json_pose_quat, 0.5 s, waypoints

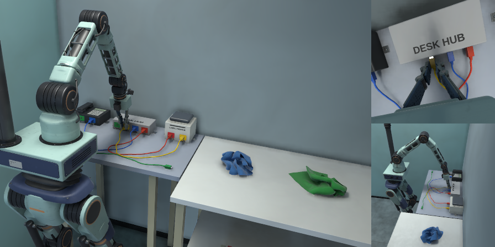R 584 28 51, 25 1 -97, 0 -100 -1, 15. Base. Camera -880 -702 783, 89 24 -40, 28 -96 7
{"arm": {"position": [0.584, 0.028, 0.051], "rotation": [0.006, -0.992, 0.000, -0.128], "gripper": 0.015}, "base": [0.000, 0.000, 0.000]}

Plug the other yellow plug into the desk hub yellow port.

{"arm": {"position": [0.610, 0.028, 0.055], "rotation": [0.005, -0.988, 0.000, -0.155], "gripper": 0.000}}
